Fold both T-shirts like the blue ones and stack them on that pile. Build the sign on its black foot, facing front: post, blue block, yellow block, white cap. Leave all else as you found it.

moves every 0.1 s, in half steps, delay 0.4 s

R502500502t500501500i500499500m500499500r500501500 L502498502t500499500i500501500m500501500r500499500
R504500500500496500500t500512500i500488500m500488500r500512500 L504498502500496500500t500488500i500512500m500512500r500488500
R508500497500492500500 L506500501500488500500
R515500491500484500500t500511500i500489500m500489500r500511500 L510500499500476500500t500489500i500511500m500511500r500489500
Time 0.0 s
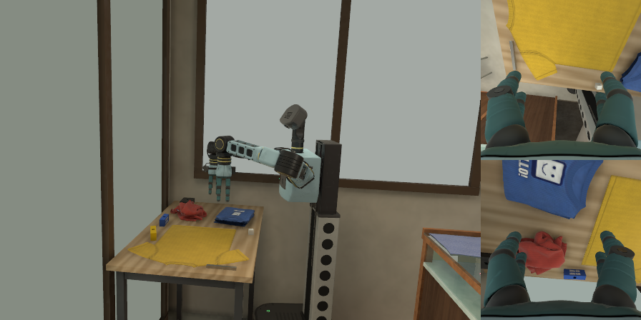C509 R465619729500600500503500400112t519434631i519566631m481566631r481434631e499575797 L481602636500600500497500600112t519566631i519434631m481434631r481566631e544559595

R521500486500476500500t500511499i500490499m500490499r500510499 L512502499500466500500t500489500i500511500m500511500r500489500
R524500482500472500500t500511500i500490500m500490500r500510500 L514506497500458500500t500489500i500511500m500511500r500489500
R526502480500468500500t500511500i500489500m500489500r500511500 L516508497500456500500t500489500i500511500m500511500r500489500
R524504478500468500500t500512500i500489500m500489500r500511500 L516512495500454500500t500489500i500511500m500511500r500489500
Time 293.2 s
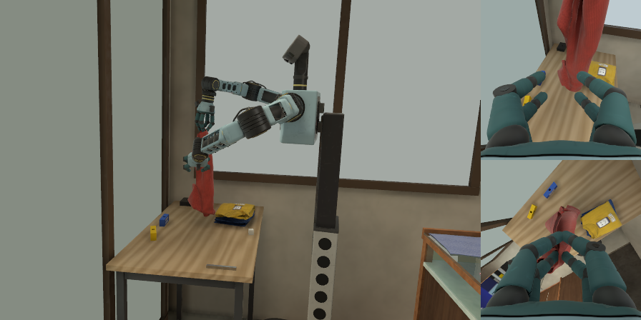C509 R451538701486599501572509569000t518498631i519507633m481507632r481491633e511489757 L448576656482547586598500520045t519531631i519470631m481470631r481530631e508519559

R506498503 L504498504
R506498504
hold
L504498504
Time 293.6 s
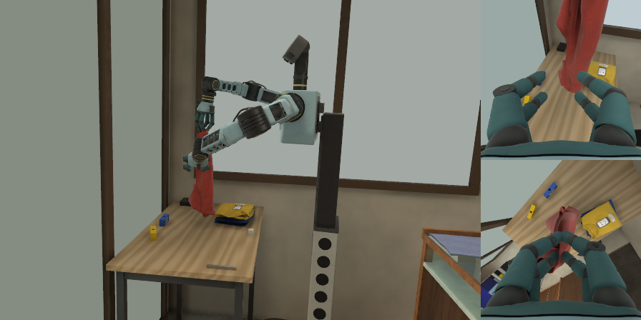C509 R451538702486599501572509569000t518498631i519507633m481507632r481491633e511489757 L449576656482547586598500520045t519531631i519470631m481470631r481530631e508519559

hold
hold
hold
hold
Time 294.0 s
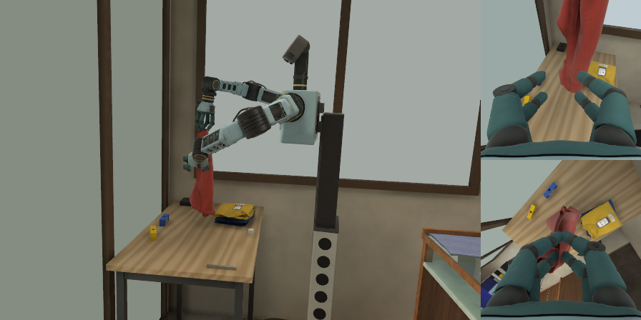C509 R451538702486599501572509569000t518498631i519507633m481507632r481491633e511489758 L449576657482547586598500520045t519531631i519470631m481470631r481530631e508519559

hold
hold
hold
hold
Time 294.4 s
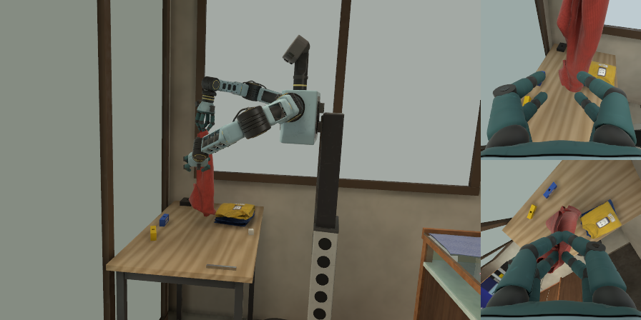C509 R451538702486599501572509569000t518498631i519507633m481507632r481491633e511489758 L449576657482547586598500520045t519531631i519470631m481470631r481530631e508519559

hold
hold
hold
hold
hold
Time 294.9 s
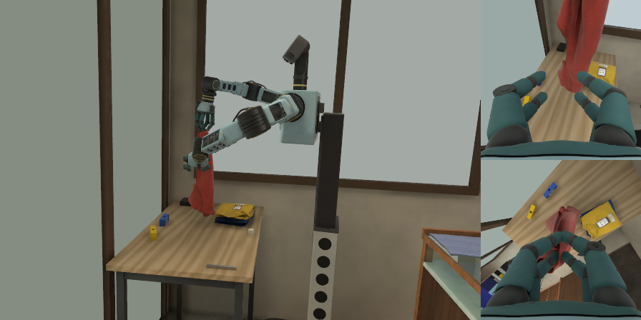C509 R451538702486599501572509569000t518498631i519507633m481507632r481491633e511489758 L449576657482547586598500520045t519531631i519470631m481470631r481530631e508519559

hold
hold
hold
hold
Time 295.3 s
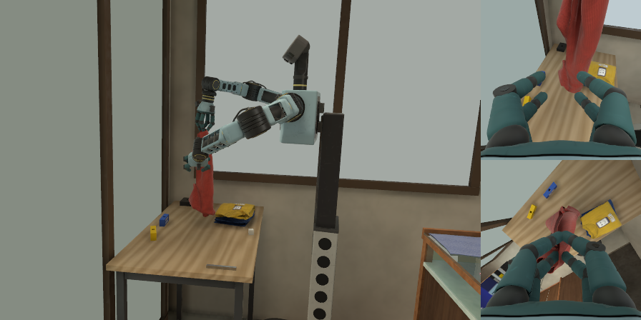C509 R451538702486599501572509569000t518498631i519507633m481507632r481491633e511489758 L449576657482547586598500520045t519531631i519470631m481470631r481530631e508519559

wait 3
R504498500 L502496500503498492500t500495500i500504500m500504500r500496500
R506498499500498500500 L500496498504496482500
R506498497 L498494496507492470500t500495500i500504500m500504500r500496500
R508498495 L496492496507490462500t500496500i500504500m500504500r500496500
R508500495500498500500 L494490496508488457500t500498500
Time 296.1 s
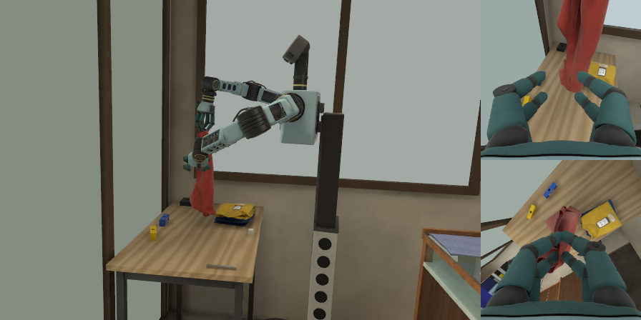C509 R451538702486599501572509569000t518498631i519507633m481507632r481491633e511489758 L449576657482547586598500521044t519530631i519470631m481471631r481530631e508519559

R509500493500496500500 L494488496508488455500t500491498i500514497m500514497r500486497
R509500493 L496488496508488453500t500497499i500505499m500505499r500495499
R509498493500496500500 L496488496510488453500t500490497i500514496m500513496r500486496
R511498493 L496488496510488453500t500504502i500495502m500495502r500505502
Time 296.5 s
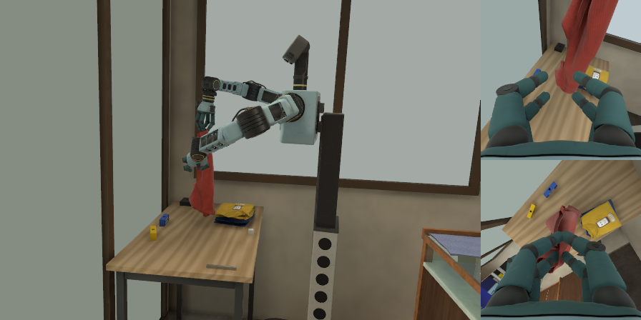C509 R452538701486599501571509570000t518498631i519507633m481507632r481491633e511489757 L448575656486547587595482525033t519524631i519475631m481475631r481525631e507519559

R511498493502496500500 L496488498510486453500t500505502i500494502r500506502
R511498493 L496488498508486453500
R511498493 L498488500508486453500
R509498493500496500500 L498486498508488453500m500498500
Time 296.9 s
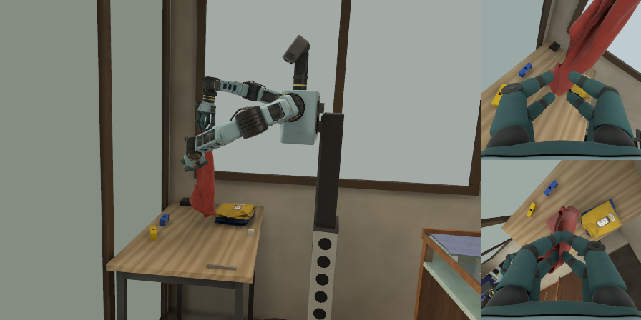C509 R453538700486599501570509571000t518498631i519507633m481507632r481491633e511489757 L447573655492545589586457529016t519517629i519485629m481485629r481515629e506519560

R508498495 L500486500510488451500
R508500495500496500500 L498486498510488451500
R511500493 L500486500510486453500
R511500493500496500500 L500486500508486453500
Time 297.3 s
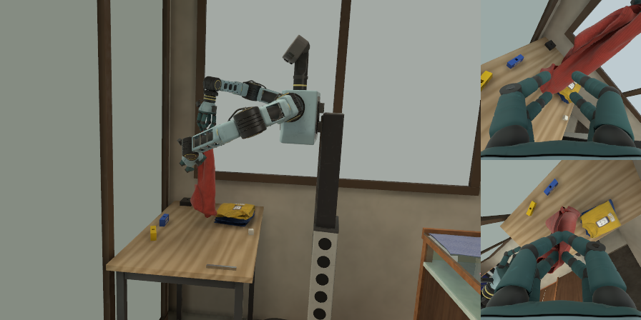C509 R454538698486599502569508572000t518498631i519507633m481507632r481491633e511489756 L446571655497542591570436532030t519523631i519477631m481478631r481523631e504519561

R511498493 L502486500508488453500
R511498493500496500500 L502486502504492450500
R511498493 L502484502502496450500
R511498491500496500500 L502482504500500450500e476496518
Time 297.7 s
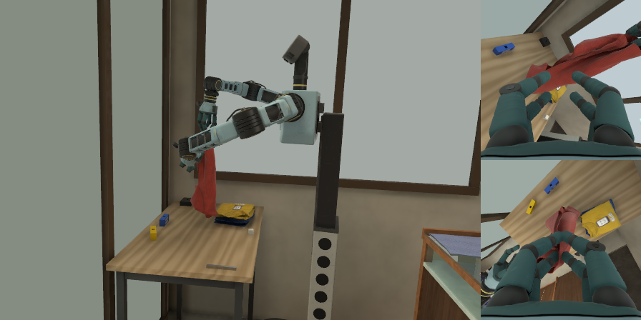C509 R454538697486599502567508573000t518498631i519507633m481507632r481491633e511489756 L445569654501537593548418532030t519523631i519477631m481477631r481523631e503520562

R511498491500496500500 L502482502498500450500e472492520
R511498491502494500500 L502480504498502450500e476498520
R513498491 L502480504498502452500e474498522
R513498491500496500500 L501480506498502452500
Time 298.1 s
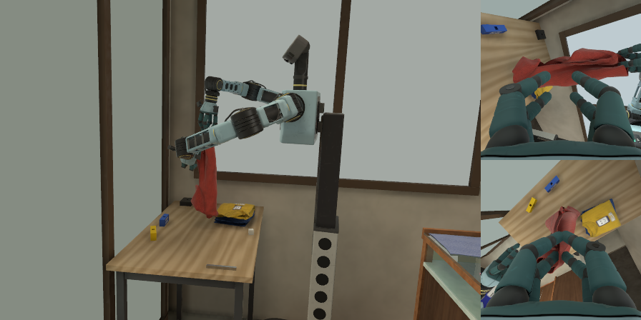C509 R456538696486599502566508575000t518498631i519507633m481507632r481491633e510489756 L445567654507534594524408531030t519523631i519477631m481477631r481523631e501520563

R513500491500496500500 L501480506498500450500
R511498493500496500500 L503480508498500450500
R511498493500494500500 L503480508498502450500
R511498493 L503480508498502450500
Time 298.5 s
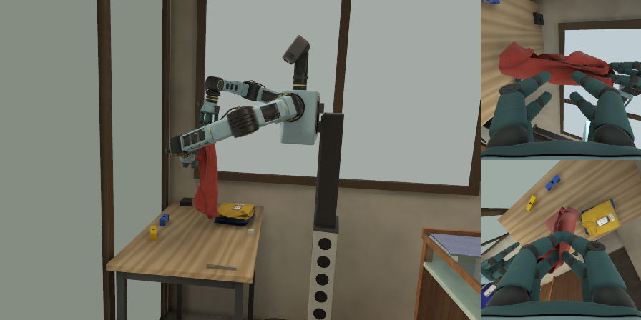C509 R457538694486599502564508576000t518498631i519507633m481507632r481491633e510489755 L445564655517531594499405532030t519523631i519477631m481477631r481523631e498519566

R513498491500494500500e499494492 L503480508498502450500
R513500491 L503482508498502450500
R513498491500496500500 L503482508498502450500
R511498493500496500500 L503484508494504451500
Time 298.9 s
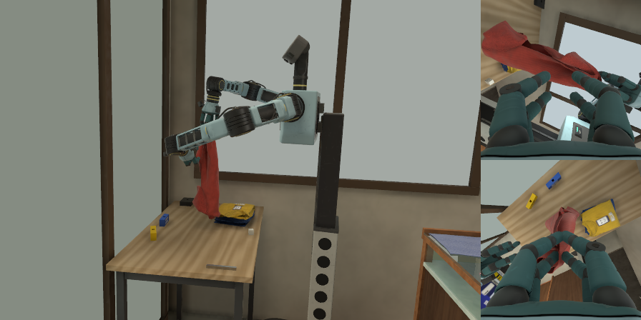C509 R458538692486599502562508578000t518498631i519507633m481507632r481491633e510489754 L445561656525526593474409532030t519523631i519477631m481477631r481523631e495519569

R511498493500496500500 L503484510490506453500
R510500495500496500500 L503484510486508455500
R512500495500496500500 L503484512482510454500
R513500493502496500500 L503484514482512454500
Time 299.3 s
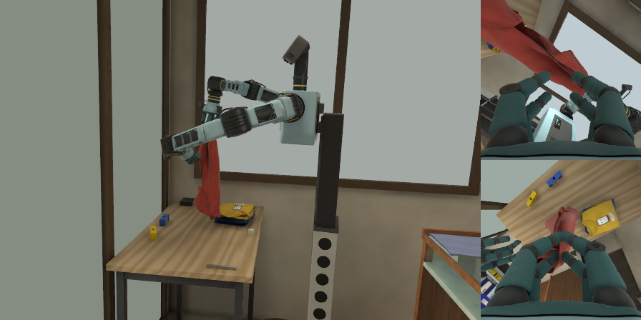C509 R459538691486599502561507579000t518498631i519507633m481507632r481491633e510488754 L446559656532519593451420533030t519523631i519477631m481477631r481523631e492520572

R513498493 L505484516482514454500
R513498493500496500500 L504484518482514454500e467494551
R513498493500496500500 L506486519480514454500
R513498493500496500500 L506486519480514456500
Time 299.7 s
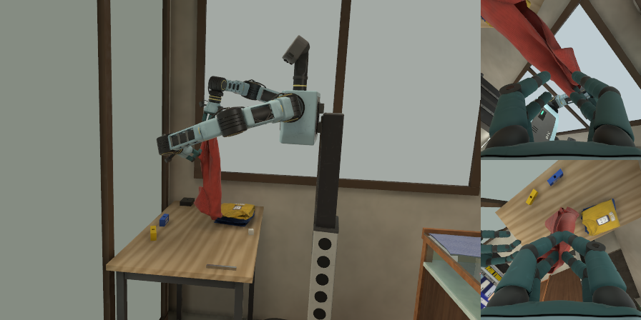C509 R461538690486599502559507580000t518498631i519507633m481507632r481491633e510488753 L446557658541517590435437542030t519523631i519477631m481477631r481523631e488520577

R513498493500496500500 L506486521480514456500
R513498493500496500500 L506488521482514456500
R512498495500496500500 L506488523482512456500
R510500495500496500500 L508488523483512458500
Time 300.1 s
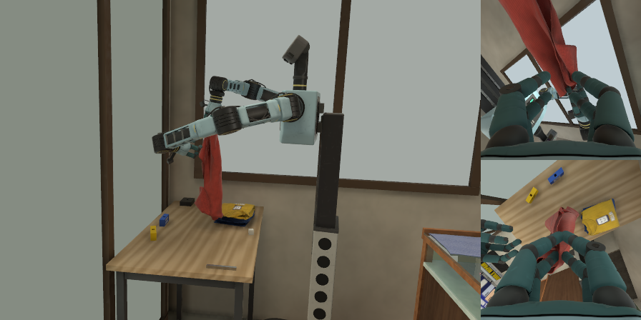C509 R462538688486599502557507582000t518498631i519507633m481507632r481491633e510487753 L446555660551514585425459552030t519523631i519477631m481477631r481523631e484519584

R510500495 L508490521483512460500
L506492519487510467500
R508498499500498500500 L507494515490508475500
L505494508493504485500
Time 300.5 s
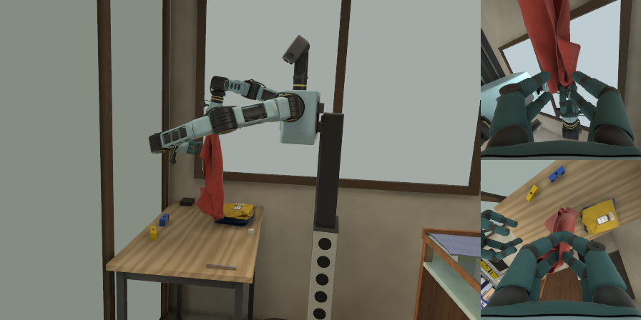C509 R463538687486599502556506583000t518498631i519507633m481507632r481491633e510487753 L447553663560509580422483560030t519523631i519477631m481477631r481523631e480520591

R506498501 L506496504497502492500
hold
hold
hold
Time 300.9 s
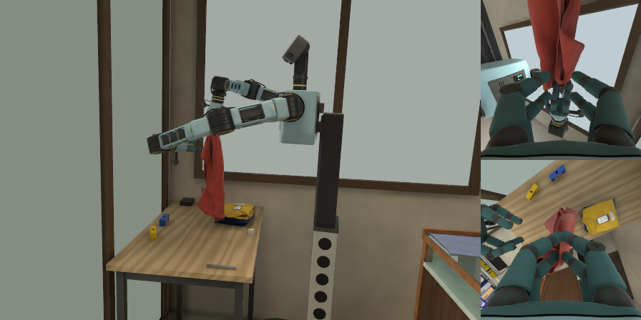C509 R464538686486599502555506583000t518498631i519507633m481507632r481491633e510487752 L447552665565504576424498565030t519523631i519477631m481477631r481523631e479522597

hold
hold
hold
hold
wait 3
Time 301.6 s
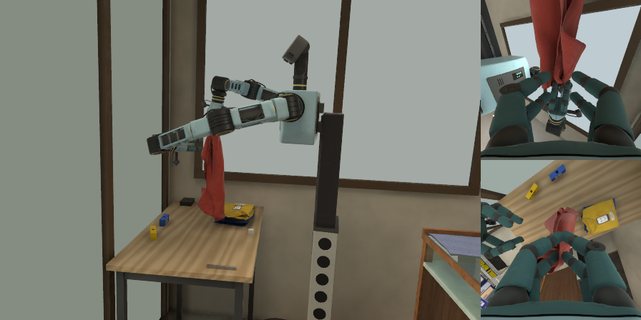C509 R464538686486599502555506583000t518498631i519507633m481507632r481491633e510487752 L447552665565503576424500565030t519523631i519477631m481477631r481523631e479522597

Lt500514500i500488500m500505500r500495500
Lt500528501i500485502
Lt500526500i500485501r500496500
Lt500519499i500485500
Lt500514499i500485499
Lt500511499i500488499
Lt500510499i500491500
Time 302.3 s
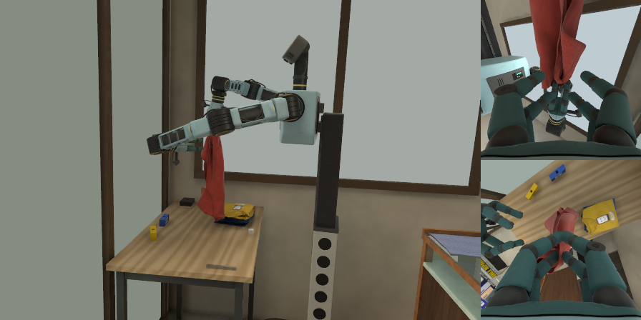C509 R464538686486599502555506583000t518498631i519507633m481507632r481491633e510487752 L447552665565503576424500565066t519547632i519465632m481481631r481519631e479522597

Lt500510498i500494500
Lt500509498i500495500
Li500494500
Li500495500
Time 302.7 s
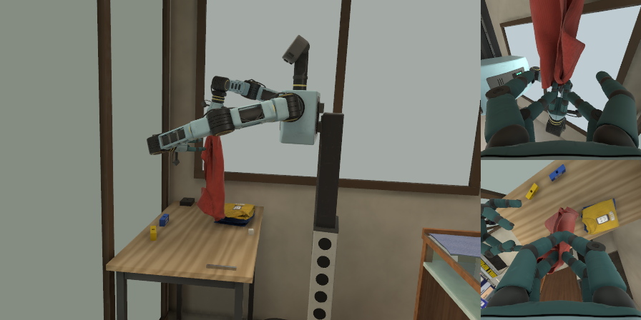C509 R464538686486599502555506583000t518498631i519507633m481507632r481491633e510487752 L447552665565503576424500565095t519562631i519451632m481482631r481518631e479522597

Li500495500
Li500495499
Li500495499
Li500495499
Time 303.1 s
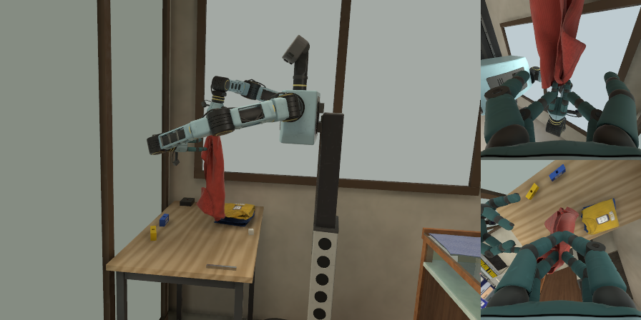C509 R464538686486599502555506583000t518498631i519507633m481507632r481491633e510487752 L447552665565503576424500565111t519571629i519444632m481482631r481518631e479522597

L506498503i500496500
L510500505i500496500
L513500509i500496499
L521502514i500495499
L527502518i500495498
L528504522i500496499
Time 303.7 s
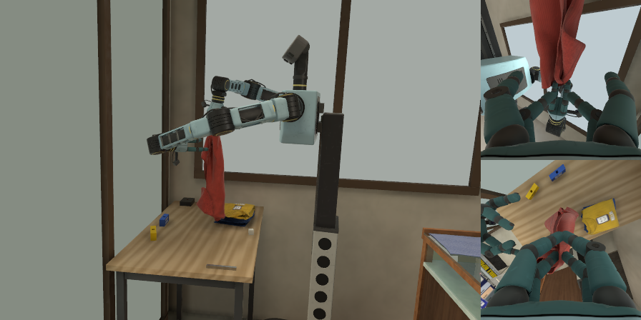C509 R464538686486599502555506583000t518498631i519507633m481507632r481491633e510487752 L447552665565503576424500565112t519571629i519436631m481482631r481518631e479522597

L530504523
L530504525
L530502525
L528502524
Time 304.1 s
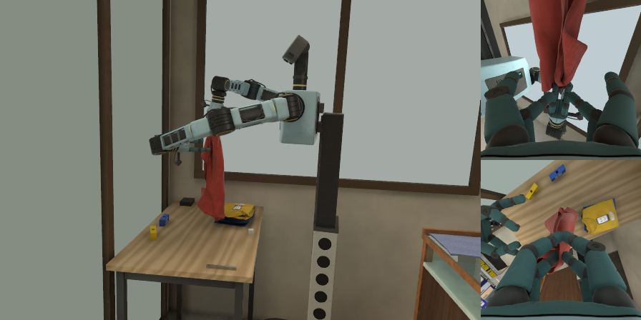C509 R464538686486599502555506583000t518498631i519507633m481507632r481491633e510487752 L450552668565503576424500565112t519571629i519431629m481482631r481518631e479522595

L528500524
L528500526
L528500526
L526500526e500494500
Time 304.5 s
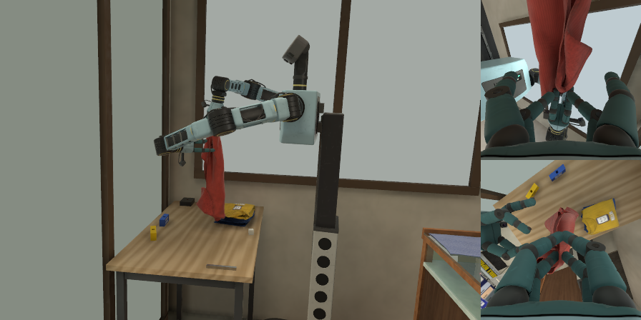C509 R464538686486599502555506583000t518498631i519507633m481507632r481491633e510487752 L454553671565503576424500565112t519571629i519430629m481482631r481518631e480522594

L524500524
L520498520
L517498515
hold
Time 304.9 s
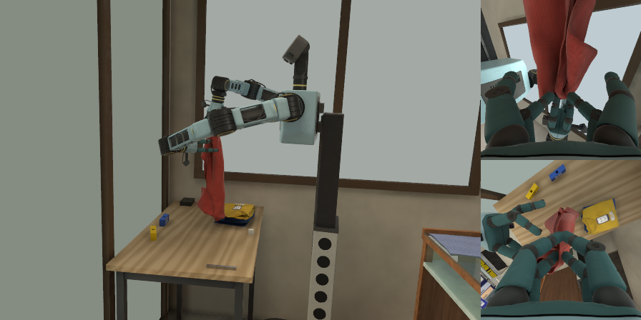C509 R464538686486599502555506583000t518498631i519507633m481507632r481491633e510487752 L458553675565503576424500565112t519571629i519430629m481482631r481518631e480522593

hold
hold
hold
hold
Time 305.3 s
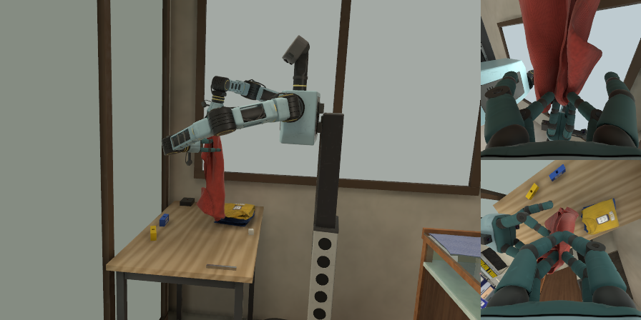C509 R464538686486599502555506583000t518498631i519507633m481507632r481491633e510487752 L460553678565503576424500565112t519571629i519430629m481482631r481518631e480521592

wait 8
L507498507
L509498509
hold
hold
L506498503
hold
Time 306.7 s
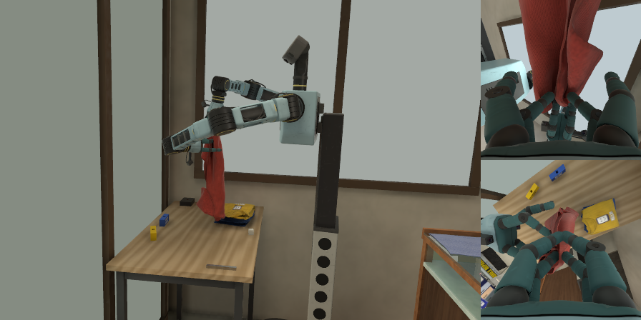C509 R464538686486599502555506583000t518498631i519507633m481507632r481491633e510487752 L460553678565503576424500565112t519571629i519430629m481482631r481518631e480521592

hold
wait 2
Lm500509499r500491499
Lm500514495r500486495
Lm500514495r500486495
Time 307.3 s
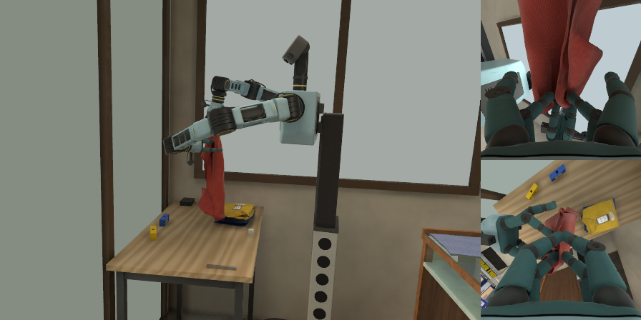C509 R464538686486599502555506583000t518498631i519507633m481507632r481491633e510487752 L461553679565503576424500565112t519571629i519430629m481482631r481518631e480521592

Lm500514494r500486494
Lm500513493r500487493
Lm500513493r500487493
hold
Lm500513493r500487493
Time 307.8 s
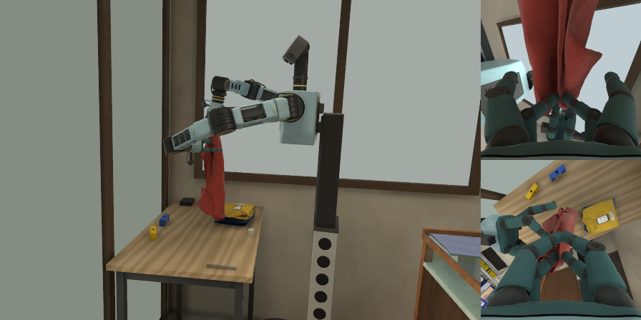C509 R464538686486599502555506583000t518498631i519507633m481507632r481491633e510487752 L461553679565503576424500565112t519571629i519430629m481492628r481508628e480521592

hold
hold
hold
hold
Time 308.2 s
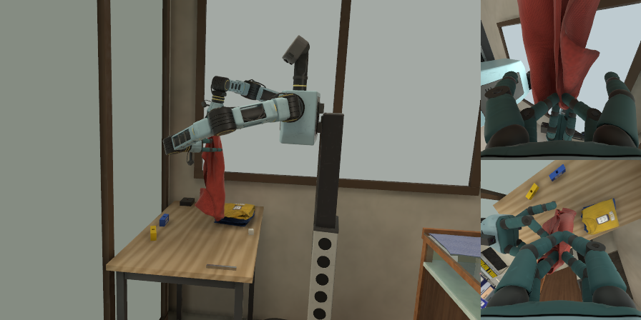C509 R464538686486599502555506583000t518498631i519507633m481507632r481491633e510487752 L461553679565503576424500565112t519571629i519430629m481492628r481508628e480521592

hold
hold
hold
hold
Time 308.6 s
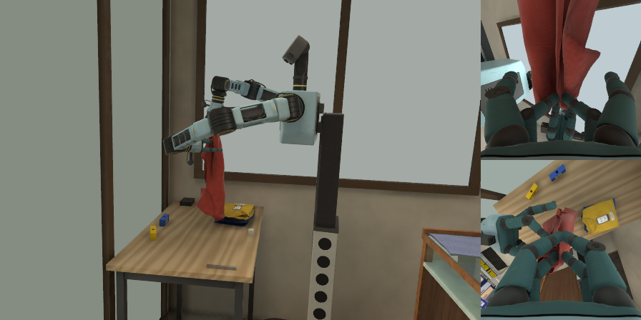C509 R464538686486599502555506583000t518498631i519507633m481507632r481491633e510487752 L461553679565503576424500565112t519571629i519430629m481492628r481508628e480521592

hold
hold
hold
hold
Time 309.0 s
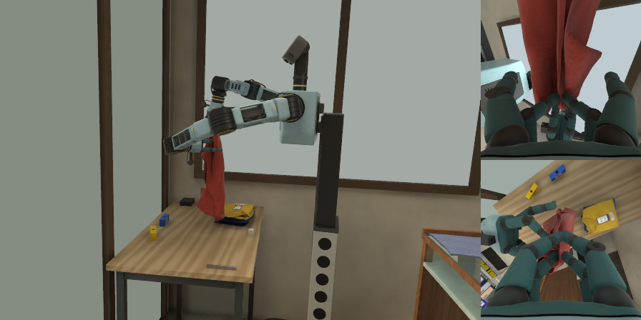C509 R464538686486599502555506583000t518498631i519507633m481507632r481491633e510487752 L461553679565503576424500565112t519571629i519430629m481492628r481508628e480521592

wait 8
L502498500
hold
L500498498
L498498496
L497498494
L497498494
L497498494
L497498494
L497498494
L497498494
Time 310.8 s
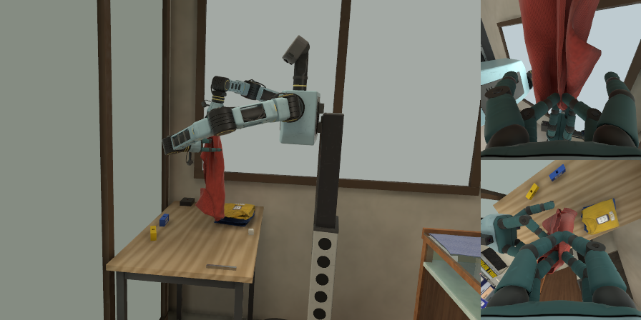C509 R464538686486599502555506583000t518498631i519507633m481507632r481491633e510487752 L460553678565503576424500565112t519571629i519430629m481492628r481508628e480521592

L499498494
hold
hold
hold
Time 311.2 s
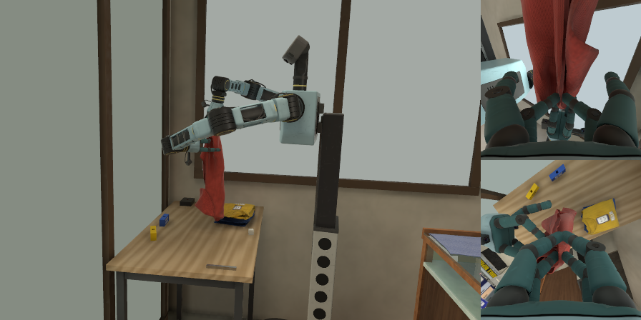C509 R464538686486599502555506583000t518498631i519507633m481507632r481491633e510487752 L459553677565503576424500565112t519571629i519430629m481492628r481508628e480521592

L502498500
hold
hold
hold
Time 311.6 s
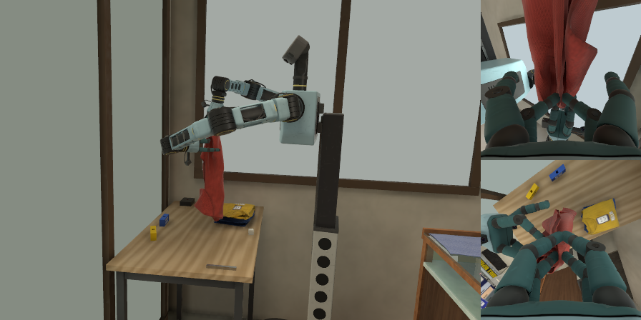C509 R464538686486599502555506583000t518498631i519507633m481507632r481491633e510487752 L458553676565503576424500565112t519571629i519430629m481492628r481508628e480521592

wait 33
R504496502t500525483i500462470m500462471r500541469
R506496503t500513490i500474482m500475483r500528481
R506492504t500492499i500500495m500500496r500502495
R506492504t500480500i500517498m500517499r500485498
R505490506i500519500m500519500r500482499
R508490505t500485501m500518501r500483500
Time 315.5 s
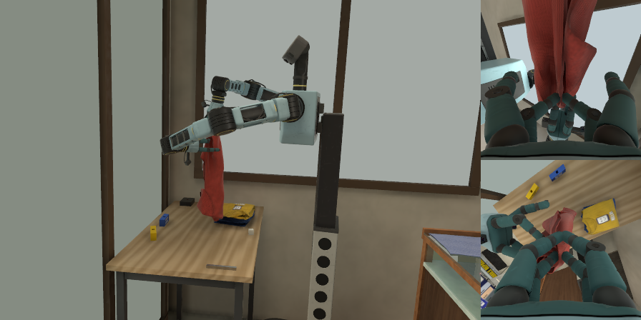C509 R464538686486599502555506583000t518498631i519507633m481507632r481491633e510487752 L458553676565503576424500565112t519571629i519430629m481492628r481508628e480521592

R508490505500502500500m500508500r500492500
R506490504m500502500r500498500
R506492504
R506492504
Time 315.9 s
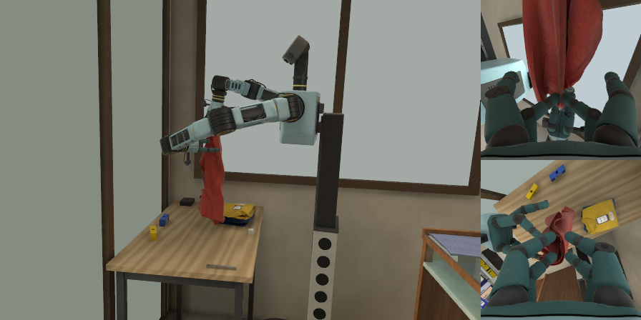C509 R464537687486599502555506583024t518480631i519520631m481521631r481479631e510487753 L458553676565503576424500565112t519571629i519430629m481492628r481508628e480521592

R506494504
R506494504
hold
hold
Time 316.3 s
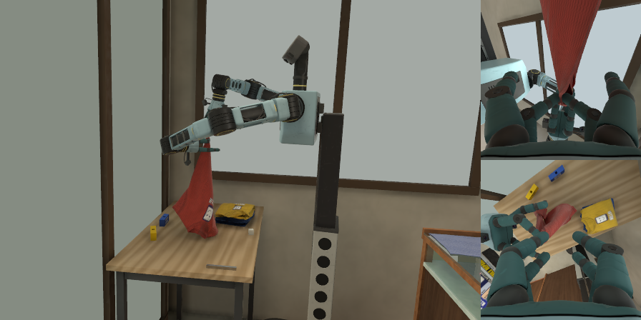C509 R465536687486599502555506583033t518475631i519525631m481526631r481474631e510486753 L458553676565503576424500565112t519571629i519430629m481492628r481508628e480521592

hold
hold
hold
R511490511498508500500 L496494496496502504500
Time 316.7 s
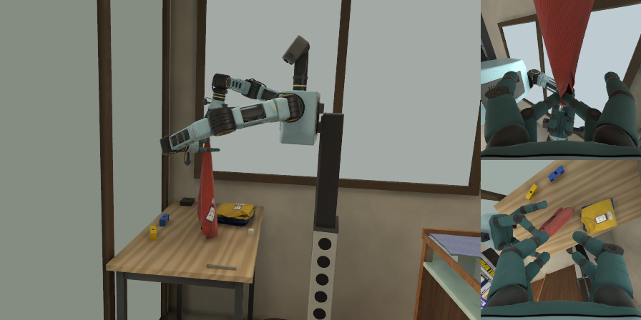C509 R465535688486599502555506583034t518475631i519525631m481526631r481474631e511486753 L458553676565503576424500565112t519571629i519430629m481492628r481508628e480521592

R520482522498518502500 L489488489491506509500
R529474537496530506500e523482538 L481480482485510515500
R536474545493540507500e530480549 L475472482480514518500
R538480549489544507500 L473468488478516526500
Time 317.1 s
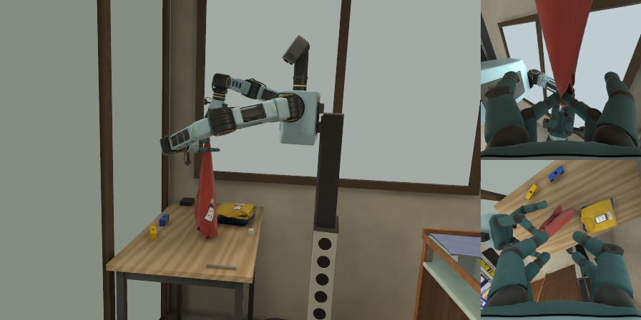C509 R465535688486599502555506583034t518475631i519525631m481526631r481474631e511486754 L458553676565503576424500565112t519571629i519430629m481492628r481508628e480521592

R536488549487546507500 L472464494477518534500
R532496547486546505500 L474462500477518538500
R528502543486546505500 L474460502476520540500
R525506538484544505500 L476458502478520542500
